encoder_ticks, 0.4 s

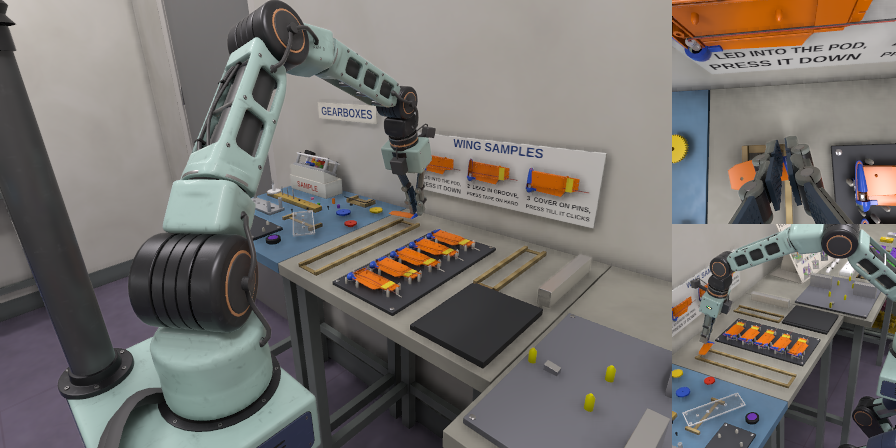R joints -36 43 -28 78 24 45 -8, 672 203 49, 32 7 -94, 20 -98 0, 7. Torso joints 209. Base. Camera -116 -423 423, 59 71 -38, 75 -66 -7
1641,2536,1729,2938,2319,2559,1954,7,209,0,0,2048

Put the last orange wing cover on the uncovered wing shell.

1705,2453,1823,3045,2320,2523,1720,8,209,0,0,2048
